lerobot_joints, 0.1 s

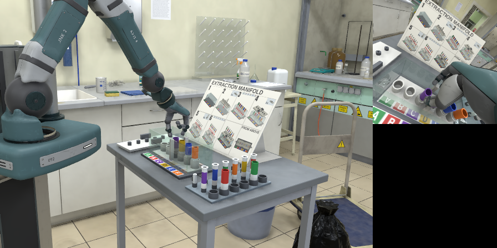R joints -66 23 124 -6 15, 247 477 111, -13 10 -99, 59 81 1, 22, tips 15 21 124, 15 72 126, 6 44 74. Torso joints 670. Base. Camera 827 -632 464, -43 87 -25, 89 45 3
{"j1.pos": -66.0, "j2.pos": 22.9, "j3.pos": 124.4, "j4.pos": -5.6, "j5.pos": 15.0, "grip.pos": 23, "thumb_x.pos": 14.9, "thumb_y.pos": 21.2, "thumb_z.pos": 124.2, "index_x.pos": 15.4, "index_y.pos": 72.3, "index_z.pos": 125.5, "middle_x.pos": 6.5, "middle_y.pos": 43.8, "middle_z.pos": 74.1, "t1.pos": 669.8, "forward.pos": 0.0, "left.pos": 0.0, "turn_left.pos": 0.0}

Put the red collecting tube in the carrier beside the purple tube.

{"j1.pos": -64.1, "j2.pos": 20.0, "j3.pos": 123.6, "j4.pos": -1.5, "j5.pos": 15.3, "grip.pos": 22, "thumb_x.pos": 15.0, "thumb_y.pos": 21.0, "thumb_z.pos": 124.2, "index_x.pos": 15.3, "index_y.pos": 73.0, "index_z.pos": 125.5, "middle_x.pos": 6.5, "middle_y.pos": 44.0, "middle_z.pos": 74.5, "t1.pos": 669.7, "forward.pos": -0.1, "left.pos": 0.0, "turn_left.pos": 0.0}
